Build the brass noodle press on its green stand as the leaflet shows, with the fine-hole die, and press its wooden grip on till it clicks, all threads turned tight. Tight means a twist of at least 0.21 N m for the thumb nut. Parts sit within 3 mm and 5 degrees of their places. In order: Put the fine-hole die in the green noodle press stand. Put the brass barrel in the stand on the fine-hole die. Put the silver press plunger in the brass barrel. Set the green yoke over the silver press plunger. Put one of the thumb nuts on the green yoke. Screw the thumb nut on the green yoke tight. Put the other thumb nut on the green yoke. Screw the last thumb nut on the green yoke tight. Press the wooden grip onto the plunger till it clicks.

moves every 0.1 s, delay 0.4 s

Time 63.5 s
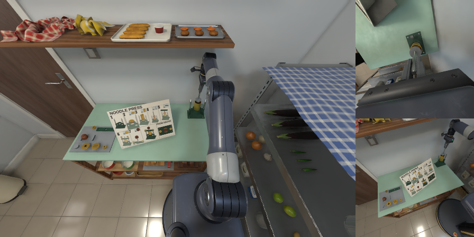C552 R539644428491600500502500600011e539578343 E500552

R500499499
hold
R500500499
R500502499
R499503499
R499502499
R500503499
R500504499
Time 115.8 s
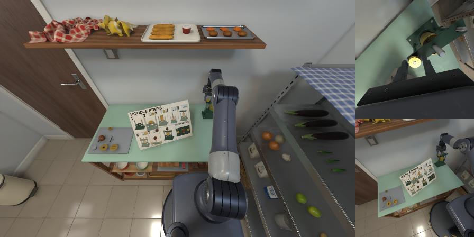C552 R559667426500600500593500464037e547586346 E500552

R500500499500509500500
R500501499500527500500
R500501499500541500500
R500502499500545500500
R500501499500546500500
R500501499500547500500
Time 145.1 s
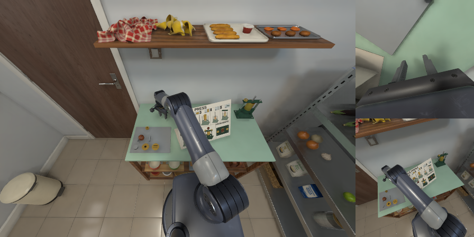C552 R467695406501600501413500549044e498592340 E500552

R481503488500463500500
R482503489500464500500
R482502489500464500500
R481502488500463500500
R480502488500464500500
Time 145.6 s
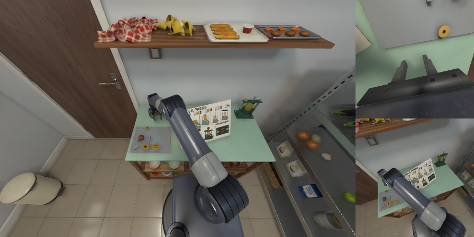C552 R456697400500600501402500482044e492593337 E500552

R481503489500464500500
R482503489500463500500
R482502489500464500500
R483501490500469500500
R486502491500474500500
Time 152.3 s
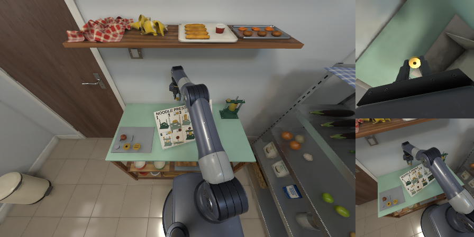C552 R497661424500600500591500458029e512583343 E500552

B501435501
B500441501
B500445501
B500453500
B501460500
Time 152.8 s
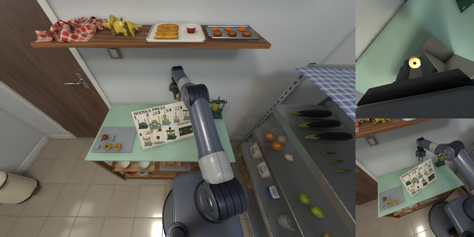C552 R497661424500600500591500458029e512583343 E500552

B501468500
B500476500
B500486500
hold
hold
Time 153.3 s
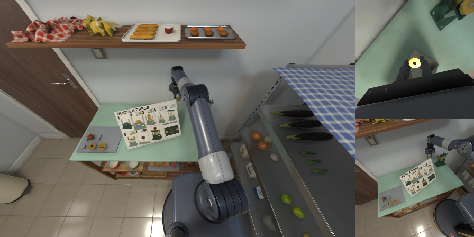C552 R497661424500600500591500458029e513583343 E500552

hold
hold
hold
R511497499
R523494498
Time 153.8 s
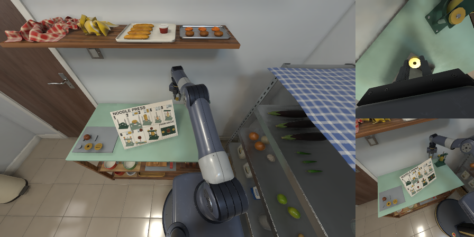C552 R497661424500600500591500458029e516583343 E500552

R537490498
R545489498
R549488498
R551488498
R551488498
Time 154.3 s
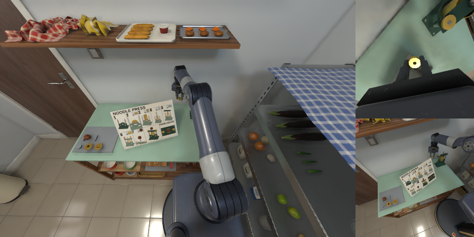C552 R503660424500600500591500459029e518581343 E500552

R550488498
R550488498
R551488498
R551493497500499500500
R548500497
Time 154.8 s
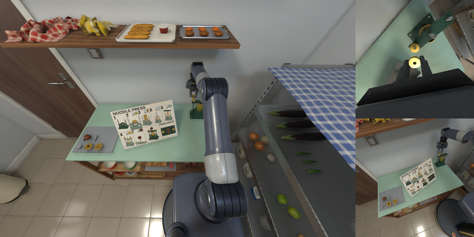C552 R530654423500600500591500459029e531573341 E500552

R535512498
R521521499
R509520500
R503515499
R501509499
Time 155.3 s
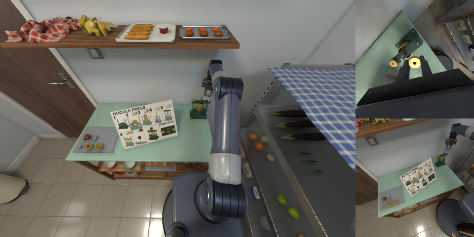C552 R556651422500600500591500459029e544572340 E500552

R500506499
R500502499
hold
hold
hold
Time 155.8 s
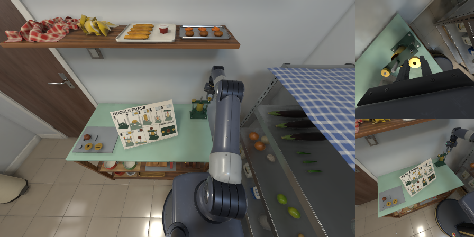C552 R560660422500600500591500459029e547576342 E500552

hold
hold
R499499499
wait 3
R501500500
R501500502
R502501504
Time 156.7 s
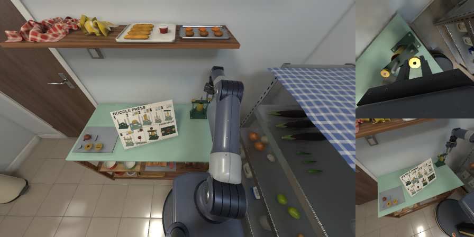C552 R559661422500600500591500459029e547577342 E500552

R502501504
R502501504
R501500504
R501501504
R501501504
R501502503
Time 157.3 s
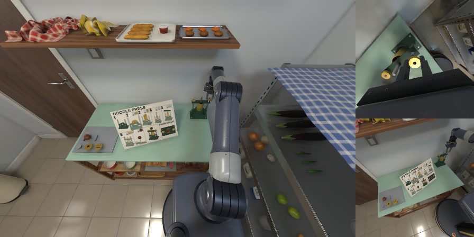C552 R560662424500600500591500459029e547579343 E500552

R501503501
R500503499
R500504499
R500504499
R500505499
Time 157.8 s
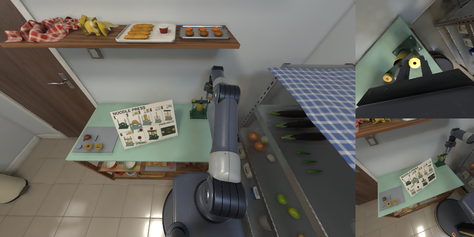C552 R560663426500600500591500459029e548584345 E500552

R500504499
R500504499
R500504499
R500504499
R500504499
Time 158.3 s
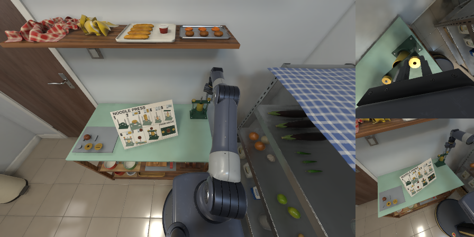C552 R560665426500600500591500459029e548585345 E500552

R500505499
R500506499
R500499499
hold
hold
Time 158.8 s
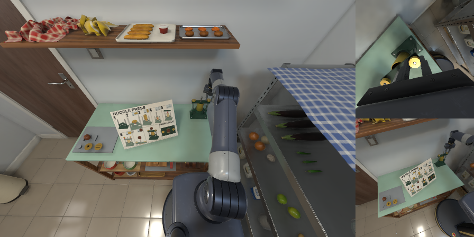C552 R560667427500600500591500459029e548586346 E500552

hold
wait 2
R500499499500506500500
R500500499500523500500
R500501499500539500500
R500501499500545500500
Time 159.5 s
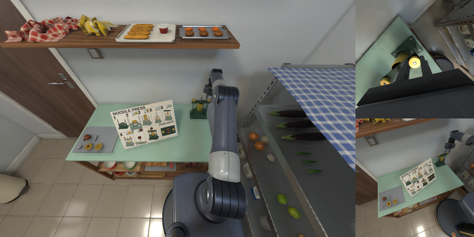C552 R560667426500600500591500459029e548586346 E500552

R500501499500546501500
R500501499500546501500
R500501499500546500500
R500501499500546500500
R500501499500546501500
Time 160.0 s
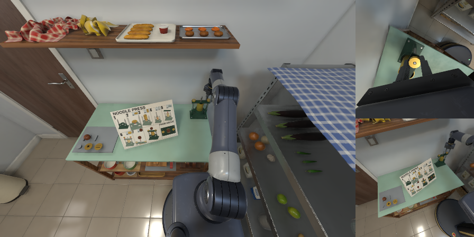C552 R560667427500600500562500421029e548586346 E500552

R500501499500545501500
R500501499500546500500
R500501499500546500500
R500501499500547501500
R500501499500546501500
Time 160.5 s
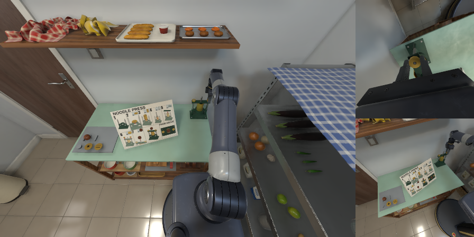C552 R560667427500600500481500402029e548586346 E500552

R500501499500546500500
R500501499500546500500
R500501499500546501500
R500501499500545501500
R500501499500546501500
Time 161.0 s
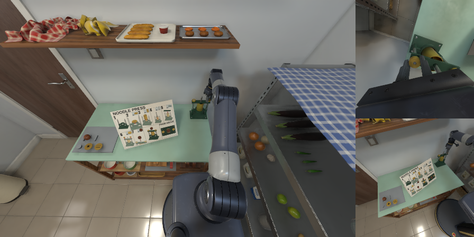C552 R560668427500600500413500451029e548586346 E500552

R500501499500546501500
R500500499500546501500
R500501499500546501500
R500501499501546501500
R500501499501546500500
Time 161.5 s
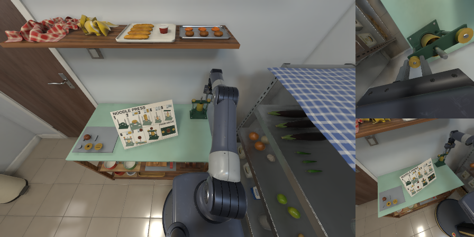C552 R560668427501600500406501535029e548587346 E500552

R500501499500547500500
R500501499500547501500
R500501499501546501500
R500501499500546500500
R500501499500546500500
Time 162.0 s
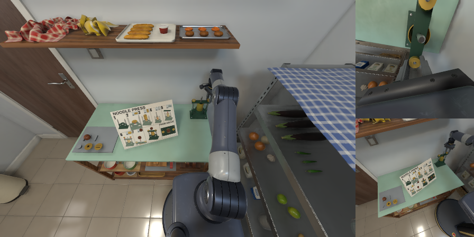C552 R560668426500600500465501593029e548587346 E500552

R500500499500545500500
R500501499500547500500
R500501499500547500500
R500501499500546500500
R500500499500545500500
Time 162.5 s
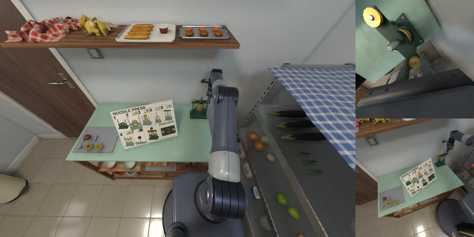C552 R560668427500600500548500588029e548587346 E500552

R500500499500535500500
R500500499500515500500
hold
hold
R500501499500500500510
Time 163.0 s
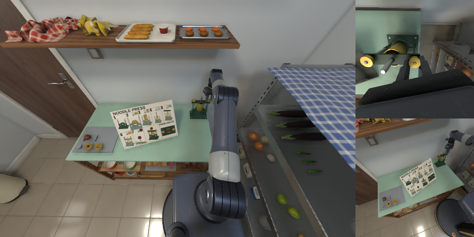C552 R560668427500600500598500520029e548587346 E500552

R500501499500500500508
R500500499
hold
R500498498501494500500
R500498499501472500500
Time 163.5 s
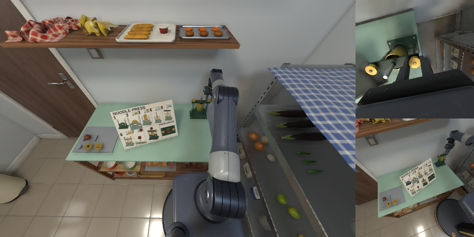C552 R560668427500600500600500506032e548587346 E500552

R501498499500451500500
R501499499500442500500
R500499499500440500500
R500498499500441500500
R500499499500440500500
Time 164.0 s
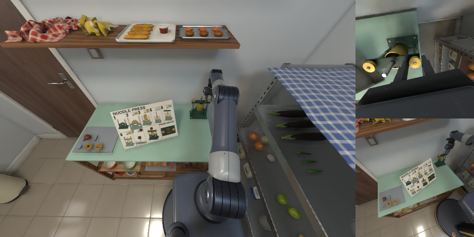C552 R560668426500600500597500524037e548586346 E500552

R501500499500440500500
R500500499500440500500
R500499499500440500500
R500499499501440500500
R500499499501440500500
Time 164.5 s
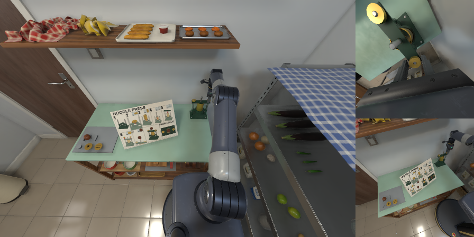C552 R560668426500600500522500598037e548586346 E500552

R500499499500440499500
R500499499500440499500
R500499499500439500500
R501499499500439500500
R501499499500440500500
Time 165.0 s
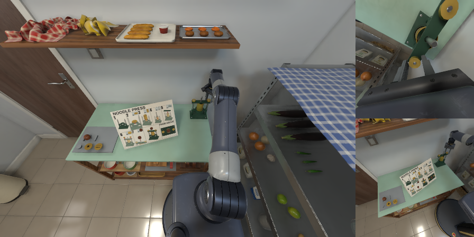C552 R560668426500600500422500562037e548586346 E500552

R500499499500440500500
R500499499500439500500
R500500499501440500500
R500500499501441500500
R500499499500440499500
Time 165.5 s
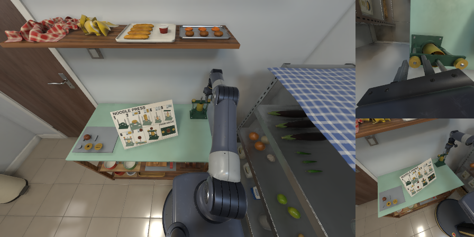C552 R560668426500600500410500457037e548587346 E500552

R500499499500440499500
R500499499500440500500
R501499498501440500500
R500499499501440500500
R500499499500445500463
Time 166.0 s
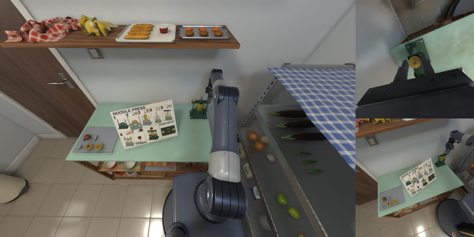C552 R560668426500600500500500400037e548587346 E500552

R500499499500467500500
hold
R500499499500499500500
R500499499500506500500
R500499499500527500500
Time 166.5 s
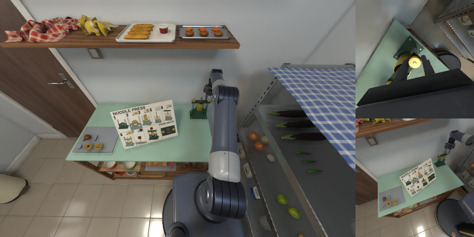C552 R560668426500600500589500454034e548586346 E500552

R500499499500549500500
R500499499500559500500
R500499499500559500500
R500499499500560500500
R500499499500560500500
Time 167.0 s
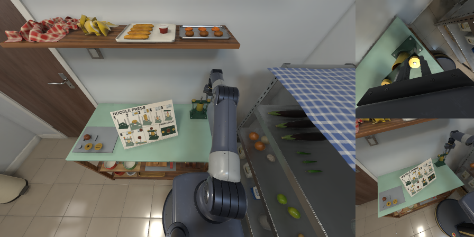C552 R560668426500600500585500448027e548587346 E500552

R500499499500559500500
R500499499500559501500
R500499499500559501500
R500499499500560500500
R500499499500561500500
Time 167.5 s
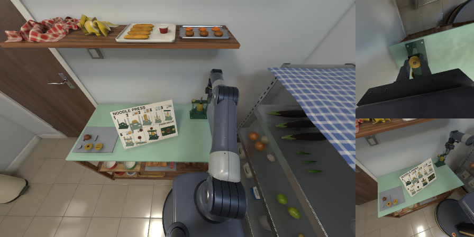C552 R560668426500600500490500400027e548586346 E500552

R500499499500560501500
R500499498500560501500
R500499498500559501500
R500499498500560501500
R500499498500560501500
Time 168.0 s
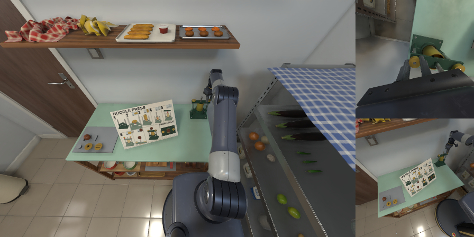C552 R560668426501600500406500465027e547587346 E500552

R500499499500559501500
R500499499501560501500
R500499499501561501500
R500499499501560501500
R500499499501559501500
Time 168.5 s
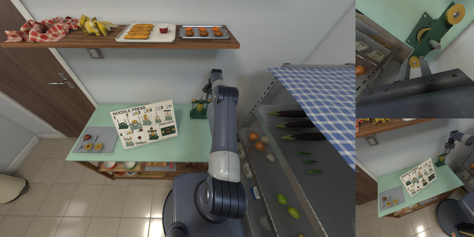C552 R560668426501600499428501569027e548587346 E500552

R500499499501561501500
R500499499500561500500
R500499499500559500500
R500499499500560500500
R500499499500554500500
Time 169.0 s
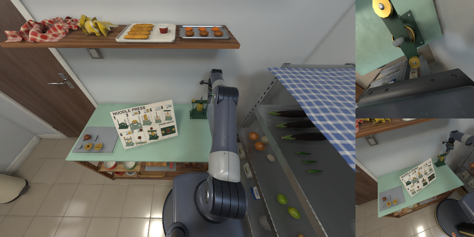C552 R560668426500600499530500595027e548587346 E500552

R500499499500533500500
R500499499500511500500
hold
hold
R500499499500499500510
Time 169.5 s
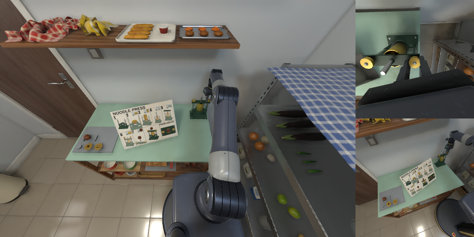C552 R560668426500600500599500516027e548587346 E500552

hold
hold
hold
R500499499500495500500
R500499499501473500500
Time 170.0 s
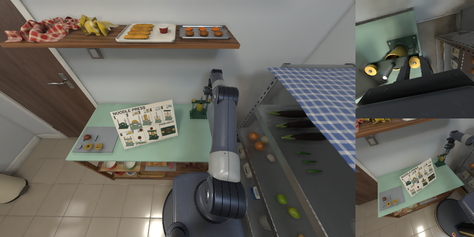C552 R560668426500600500600500507030e548587346 E500552

R500499499501451500500
R501499499500442500500
R501499499500440500500
R500499499500441500500
R500499499500440500500
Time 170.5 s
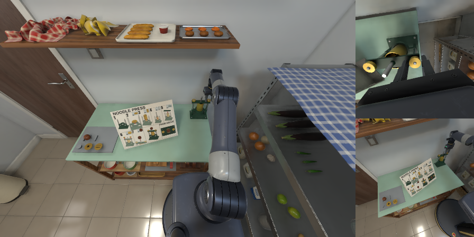C552 R560668426500600500597500524037e548586346 E500552

R500499499500439500500
R500500498500440500500
R500499498500440500500
R500499499501441500500
R500499499501440500500
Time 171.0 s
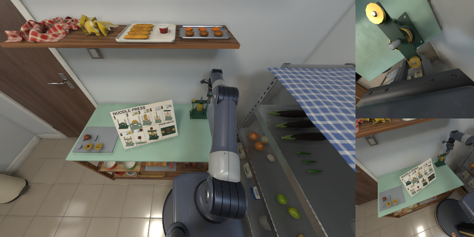C552 R560668427500600500523500597037e548587346 E500552

R501499499500440499500
R501499499500441499500
R500499499500440500500
R500499499500440500500
R500499499500440500500
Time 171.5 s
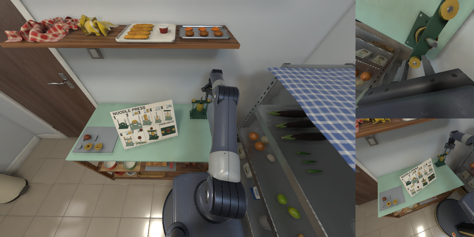C552 R560668426500600500421500562037e548586346 E500552

R500499499500440500500
R500499499500439500500
R500499499501440500500
R500499499501440500500
R501499499500440499500
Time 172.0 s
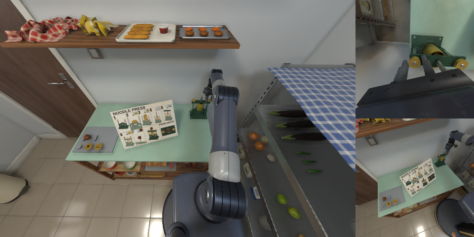C552 R560668426500600500410500457037e548586346 E500552

R501499499500440499500
R500500499500439500500
R500499499501441500500
R500499499501440500500
R500499499500445500463
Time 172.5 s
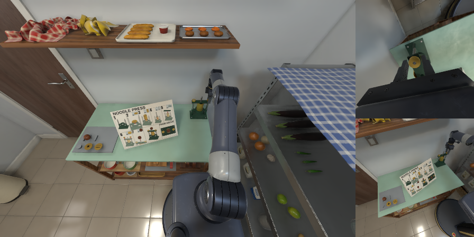C552 R561668426500600500500500400037e548586346 E500552

R500499499500467500500
hold
R500499499
R500499499500506500500
R500499499500527500500
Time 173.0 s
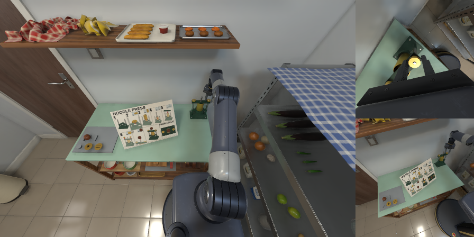C552 R560668426500600500589500455033e548586346 E500552

R500499499500549500500
R500499499500558500500
R500499499500560500500
R500499499500561500500
R500499499500559500500
